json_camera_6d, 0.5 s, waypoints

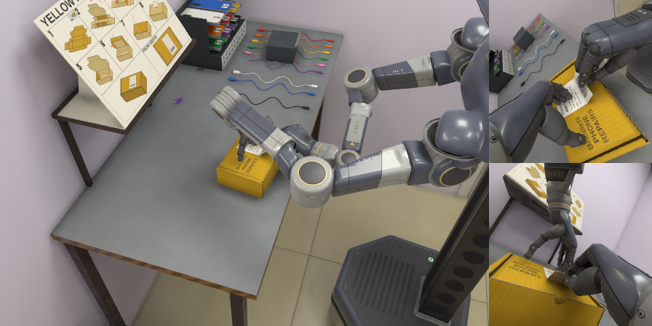R 79 -55 1301, -70 13 70, -45 -85 -29, 0, tips 15 42 123, 17 52 125, 6 45 63, -10 43 56, -22 41 51. L 9 -42 1298, -5 79 62, -43 54 -72, 76, tips 15 -1 125, 21 -91 126, 4 -93 125, -12 -93 121, -28 -94 107. Base. Camera 1005, -2 -69 -73
{"right": {"position": [0.079, -0.055, 1.301], "rotation": [-0.552, 0.513, -0.658, -0.446, -0.848, -0.287], "gripper": 0.000, "thumb": [0.015, 0.042, 0.123], "index": [0.017, 0.052, 0.125], "middle": [0.006, 0.045, 0.063], "ring": [-0.010, 0.043, 0.056], "little": [-0.022, 0.041, 0.051]}, "left": {"position": [0.009, -0.042, 1.298], "rotation": [0.902, 0.301, -0.310, -0.429, 0.540, -0.724], "gripper": 0.076, "thumb": [0.015, -0.001, 0.125], "index": [0.021, -0.091, 0.126], "middle": [0.004, -0.093, 0.125], "ring": [-0.012, -0.093, 0.121], "little": [-0.028, -0.094, 0.107]}, "base": [0.000, 0.000, 0.000]}

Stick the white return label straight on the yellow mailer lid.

{"right": {"position": [0.079, -0.055, 1.300], "rotation": [-0.551, 0.512, -0.659, -0.444, -0.848, -0.288], "gripper": 0.000, "thumb": [0.018, 0.054, 0.120], "index": [0.020, 0.037, 0.119], "middle": [0.006, 0.045, 0.063], "ring": [-0.010, 0.043, 0.056], "little": [-0.021, 0.041, 0.051]}, "left": {"position": [0.009, -0.038, 1.301], "rotation": [0.903, 0.301, -0.308, -0.427, 0.535, -0.729], "gripper": 0.076, "thumb": [0.015, -0.001, 0.125], "index": [0.021, -0.093, 0.125], "middle": [0.004, -0.092, 0.125], "ring": [-0.012, -0.093, 0.121], "little": [-0.027, -0.094, 0.108]}, "base": [0.000, 0.000, 0.000]}
